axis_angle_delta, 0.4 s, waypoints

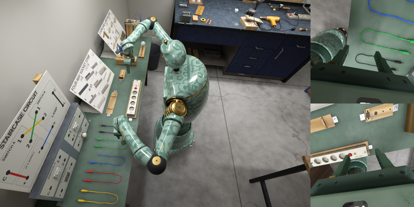R 452 -189 191, 0 0 -100, 0 -100 0, 70. L 394 344 90, 0 0 -100, 100 1 0, 72. Base. Camera 219 722 1085, 0 -56 -83, -99 -8 6

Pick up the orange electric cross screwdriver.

right position: 2.3 -13.7 4.6; rotation: -0.92 -0.38 -0.05 0.4; gripper: 7.0
left position: 0.0 0.0 0.0; rotation: 0.99 0.14 0.06 0.1
base: 0.0 0.0 0.0
